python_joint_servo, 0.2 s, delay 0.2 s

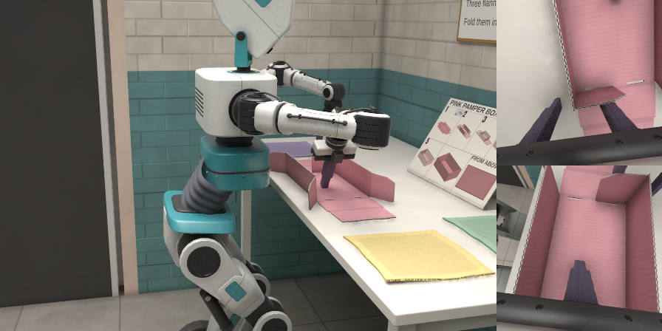R joints 88 45 -96 129 88 -60 -7, 332 -42 19, 0 43 -90, 100 0 0, 0. L joints 98 38 -101 109 94 -83 -20, 426 146 29, 0 0 -100, -100 0 0, 75. Torso joints 265. Base. Camera -284 -1582 536, 22 94 -27, 97 -23 1
right.servo_j([1.543, 0.790, -1.681, 2.249, 1.529, -1.045, -0.121])
right.gripper.move(0.000)
left.servo_j([1.717, 0.669, -1.756, 1.900, 1.646, -1.446, -0.350])
left.gripper.move(0.075)
torso.move(0.265)
base.move(0.000, 0.000, 0.000)

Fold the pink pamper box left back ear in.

right.servo_j([1.535, 0.784, -1.688, 2.243, 1.515, -1.041, -0.118])
left.servo_j([1.720, 0.506, -1.750, 1.848, 1.665, -1.434, -0.242])
left.gripper.move(0.072)
torso.move(0.264)
